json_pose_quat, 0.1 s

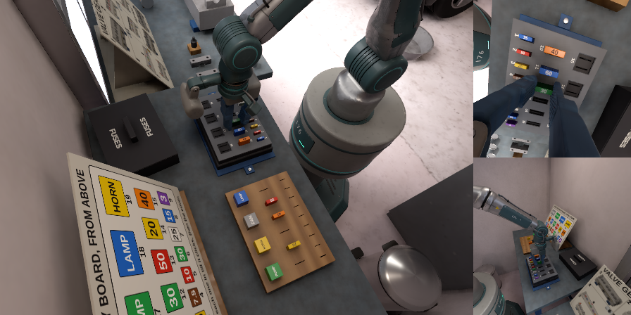R 465 64 922, 0 0 -100, 99 14 0, 28. Camera 602 475 1524, -19 -45 -88, -96 26 7
{"arm": {"position": [0.465, 0.064, 0.922], "rotation": [0.001, 0.657, 0.754, 0.001], "gripper": 0.028}}

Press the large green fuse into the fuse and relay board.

{"arm": {"position": [0.465, 0.064, 0.919], "rotation": [0.001, 0.657, 0.754, 0.002], "gripper": 0.017}}
